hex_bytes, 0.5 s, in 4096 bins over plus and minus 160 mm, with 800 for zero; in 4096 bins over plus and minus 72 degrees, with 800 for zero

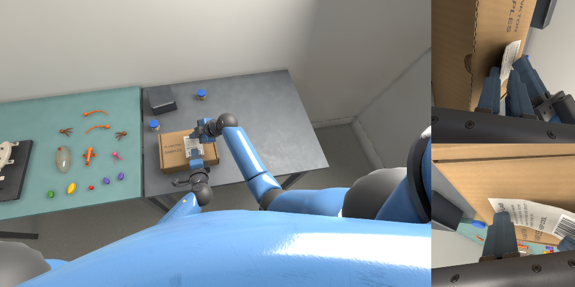R -97 801 430, -62 76 18, 12 32 -94, 0. L -85 797 347, -17 47 86, -9 -88 46, 13. Base. Camera 892, 0 90 44, 100 0 0

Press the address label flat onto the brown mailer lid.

7EC7FE7DD800800800FFF8747E373180E7F080C6EA800800800
